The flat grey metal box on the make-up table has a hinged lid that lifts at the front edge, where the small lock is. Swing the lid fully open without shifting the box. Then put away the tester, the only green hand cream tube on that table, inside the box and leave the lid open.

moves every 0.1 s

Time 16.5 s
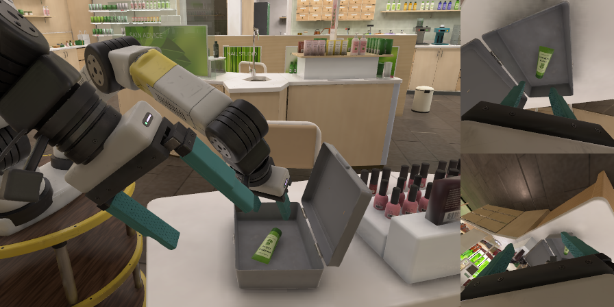C522 R495554331565574517425560527110e398475384 L523592403528583549413501550057e440518429

L500452504
L500462504
L500474504
L499487503
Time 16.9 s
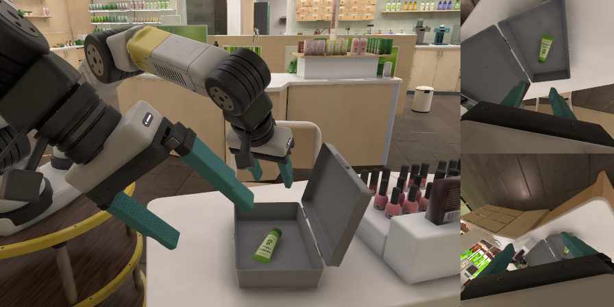C522 R495554331565574517425560527110e398475384 L523575404528583549413500550057e440514432

hold
L499499501500500500500
hold
hold
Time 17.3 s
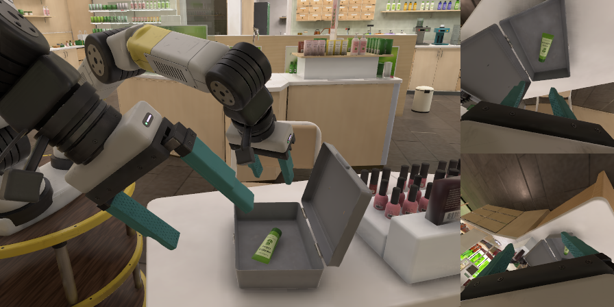C522 R495554331565574517425560527110e398475384 L523574404528583549413500550057e440515432

hold
hold
hold
hold
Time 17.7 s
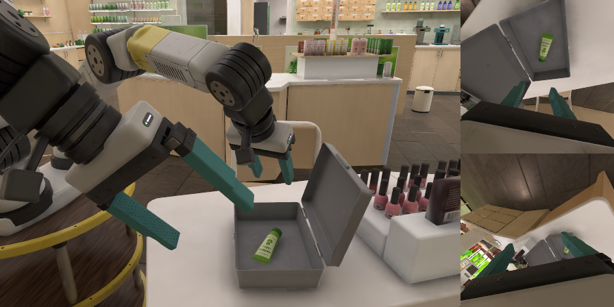C522 R495554331565574517425560527110e398475384 L523574404528583549413500550057e440515431

hold
hold
